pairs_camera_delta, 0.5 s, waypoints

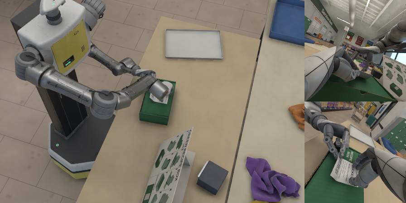R 63 -30 1956, -1 55 83, 41 -76 51, 34, tips 14 25 134, 25 76 135, 7 76 135, -12 77 131. L 1 -75 1967, 31 91 -28, -88 38 28, 0, tips 17 -42 133, 19 -53 135, 7 -49 67, -11 -46 60. Base. Camera 1713, 1 -55 -83

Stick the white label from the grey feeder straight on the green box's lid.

R: position x=-1 y=+5 z=+8 rotation rx=-0.1 ry=+0.0 rz=+0.0 grip=+1 thumb thumb_x=+0 thumb_y=+0 thumb_z=+0 index index_x=+1 index_y=+0 index_z=+1 middle middle_x=+0 middle_y=+0 middle_z=+0 | L: position x=+0 y=+0 z=+1 grip=+1 thumb thumb_x=+1 thumb_y=-16 thumb_z=-6 index index_x=+3 index_y=+18 index_z=-8 middle middle_x=+0 middle_y=+0 middle_z=-1 ring ring_x=+0 ring_y=+0 ring_z=+0
